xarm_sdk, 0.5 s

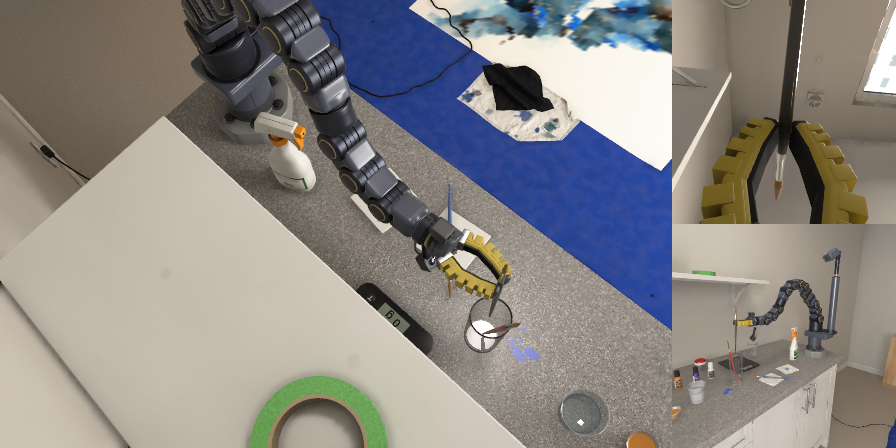R 630 -51 308, 100 2 4, -2 100 0, 7. Camera 703 -276 1046, -35 18 -92, 71 70 -13
arm.set_servo_cartesian([629.6, -51.3, 308.4, -4.2, 87.6, -3.1])
arm.set_gripper_position(72)

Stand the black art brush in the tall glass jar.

arm.set_servo_cartesian([631.2, -52.4, 284.4, -11.0, 88.4, -9.9])
arm.set_gripper_position(79)
